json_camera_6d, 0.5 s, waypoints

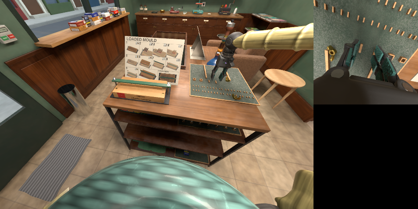R 435 -200 757, 0 67 74, -98 -15 14, 44. Camera 492, 0 -67 -74
{"arm": {"position": [0.435, -0.200, 0.757], "rotation": [-0.211, 0.723, -0.658, -0.978, -0.154, 0.144], "gripper": 0.044}}

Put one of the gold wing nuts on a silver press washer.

{"arm": {"position": [0.450, -0.203, 0.763], "rotation": [-0.210, 0.727, -0.653, -0.978, -0.149, 0.148], "gripper": 0.044}}
